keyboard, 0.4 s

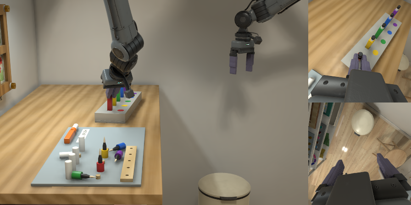R 366 298 1733, -1 100 0, 77 0 64, 94. L -151 335 1447, -28 70 66, 92 0 38, 10. Base. Camera 437, 0 25 97, 100 0 0

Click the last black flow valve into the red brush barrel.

L> a4 r18 w2 x10
